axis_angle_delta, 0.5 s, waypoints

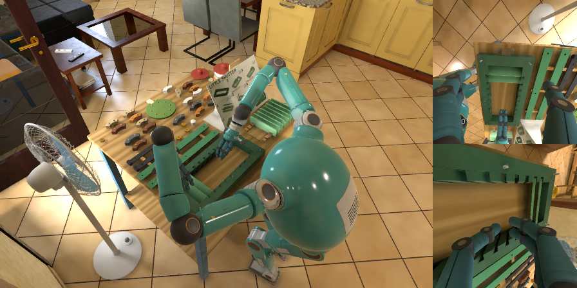R 383 44 95, 8 60 -80, 9 79 61, 13, tips 0 -16 145, 12 15 147, -12 15 147. L 411 329 244, -2 -10 -99, 99 -11 -1, 126, tips 0 75 145, 12 -74 147, -12 -74 147. Base. Camera -82 760 1122, 38 -55 -74, -82 -57 0

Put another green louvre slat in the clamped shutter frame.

right position: -2.3 -20.0 0.3; rotation: -0.99 0.11 0.01 22.5; gripper: 1.3; thumb: 0.0 0.0 0.0; middle: 0.0 0.0 0.0
left position: 0.0 0.0 0.0; rotation: 0.97 -0.24 0.08 0.1
base: 0.0 0.0 0.0
